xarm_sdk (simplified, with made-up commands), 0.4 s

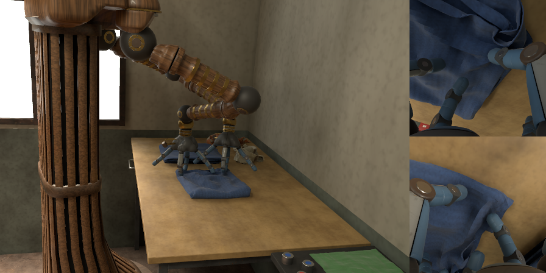R 417 5 831, 0 0 -100, 65 76 0, 50, tips 0 -35 179, 146 0 158, 0 35 179, -146 0 157. L 593 -89 852, -17 -20 -97, 63 74 -26, 50, tips 0 35 179, 146 0 158, 0 -35 178, -146 0 158. Base. Camera -386 -1558 1484, 49 83 -26, 87 -49 7
right.set_servo_cartesian([416.7, 4.7, 831.0, -180.0, 0.0, 139.5])
right.set_gripper_position(217)
right.move_thumb(0.0, -34.7, 178.8)
right.move_index(146.1, 0.0, 157.6)
right.move_middle(0.3, 34.7, 178.7)
right.move_ring(-145.7, 0.0, 157.3)
left.set_servo_cartesian([592.7, -88.7, 852.2, -164.9, 0.2, 139.6])
left.set_gripper_position(216)
left.move_thumb(0.0, 34.6, 178.9)
left.move_index(146.1, 0.0, 157.5)
left.move_middle(0.1, -34.8, 178.4)
left.move_ring(-146.0, 0.0, 157.5)
base.move(0.0, 0.0, 0.0)

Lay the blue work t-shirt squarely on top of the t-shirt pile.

right.set_servo_cartesian([416.4, 6.3, 830.2, -180.0, 0.0, 139.5])
right.set_gripper_position(216)
right.move_thumb(0.0, -34.4, 178.9)
right.move_index(146.0, 0.0, 157.6)
right.move_middle(0.3, 34.9, 178.7)
right.move_ring(-145.6, 0.0, 157.9)
left.set_servo_cartesian([592.3, -87.5, 852.5, -165.0, 0.1, 139.6])
left.set_gripper_position(217)
left.move_thumb(0.0, 35.2, 178.9)
left.move_index(145.5, 0.0, 157.6)
left.move_middle(0.1, -34.9, 178.4)
left.move_ring(-146.2, 0.0, 157.8)
